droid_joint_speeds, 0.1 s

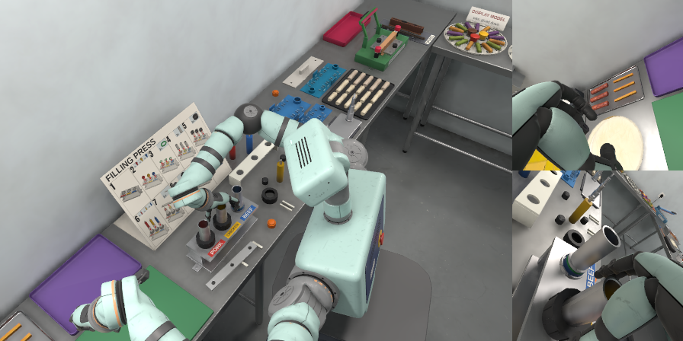R joints 115 28 -91 88 -110 141 -25, 412 -36 144, -2 -2 -100, -62 -79 3, 78, tips 12 -6 104, 21 85 105, 5 85 106. L joints 52 122 -20 108 127 -83 61, 452 439 334, 0 0 -100, -97 -26 0, 21, tips 14 -16 90, 14 -62 92, 5 -37 63. Torso joints 179. Base. Camera 34 626 1181, 25 -62 -75, -93 -37 0

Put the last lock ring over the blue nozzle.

[0.46, 0.22, -0.17, 0.12, 0.10, 0.20, -0.52, 0.03, 0.000, 0.000, 0.000, 0.000, 0.000, 0.000, 0.000, 0.000, 0.000, 0.00, 0.00, 0.00, 0.00, 0.00, 0.00, 0.00, 0.74, 0.000, 0.000, 0.000, 0.000, 0.000, 0.000, 0.000, 0.000, 0.000, 0.000, 0.000, 0.000, 0.00]
